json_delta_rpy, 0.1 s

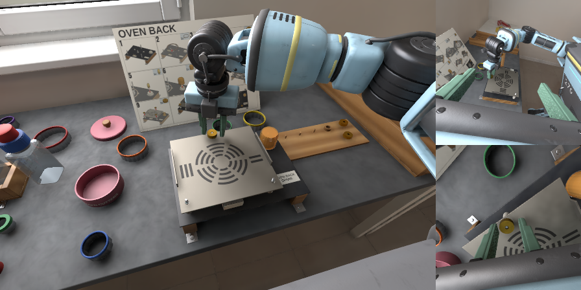R 567 -102 912, 0 0 -100, -40 -92 0, 36. L 499 209 1219, 0 -95 -33, -100 0 0, 110. Base. Head -14 49. Camera 199 -19 1284, 64 -16 -75, -25 -97 0

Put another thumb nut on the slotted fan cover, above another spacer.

{"right": {"position": {"x": -0.7, "y": -13.3, "z": 3.3}, "rotation": {"roll": -0.1, "pitch": 0.0, "yaw": 3.0}}}
